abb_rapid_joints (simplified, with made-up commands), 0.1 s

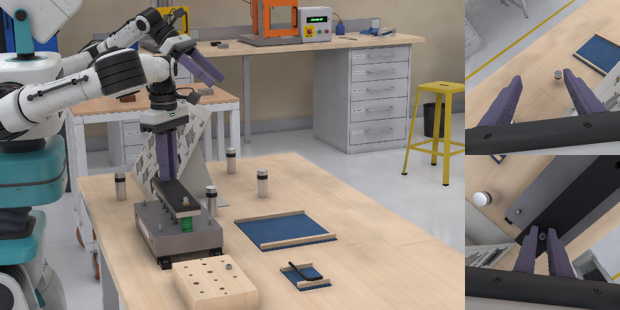R joints 113 34 -104 113 -74 82 -61, 393 -117 145, 1 0 -100, -69 -73 0, 17. L joints 93 61 -65 114 81 -69 -153, 556 192 322, 67 -37 -64, -48 -88 0, 72. Torso joints 377. Base. Camera 307 -1744 636, 14 95 -27, 99 -16 -3
T_ROB_R: MoveAbsJ [112.8,34.3,-104.2,113.4,-73.6,82.0,-61.0], v10, fine, tool0;
T_ROB_R: g_MoveTo 16.8;
T_ROB_L: MoveAbsJ [93.2,60.8,-64.9,114.1,81.1,-69.4,-152.8], v10, fine, tool0;
T_ROB_L: g_MoveTo 71.7;
Set_torso [376.6];
Set_base [0.0,0.0,0.0];

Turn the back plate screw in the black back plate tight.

T_ROB_R: MoveAbsJ [110.1,34.6,-101.3,113.1,-75.0,83.9,-86.0], v150, fine, tool0;
Set_base [0.0,0.1,0.0];
